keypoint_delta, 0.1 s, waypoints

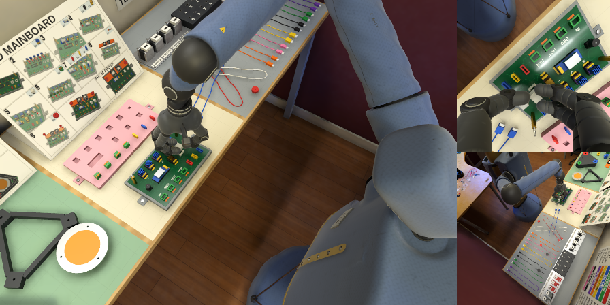R -116 836 523, -8 100 -1, -97 -8 -23, 8, tips 0 -17 158, 15 10 160, -15 16 160. Base. Camera 1618, 2 85 52, 100 -3 0

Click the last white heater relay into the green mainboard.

R499500501493499497510501500t500504498i500495497m500494497 B500500500
